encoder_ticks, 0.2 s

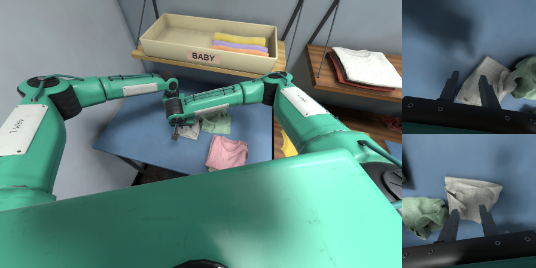R joints 73 16 -98 103 55 -91 101, 519 -7 94, 26 -15 -95, 19 98 -10, 36. L joints 82 15 -107 76 90 -67 -134, 637 24 77, -2 -8 -100, -26 -96 8, 36. Torso joints 672. Base. Camera 122 -12 686, 49 -9 -87, -18 -98 0
2873,2231,935,3225,2677,1015,3198,36,2985,2223,834,2913,3074,1289,526,36,672,0,0,2048

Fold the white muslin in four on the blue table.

2858,2192,944,3163,2680,1000,3236,36,2981,2196,824,2893,3071,1282,468,36,672,0,0,2048
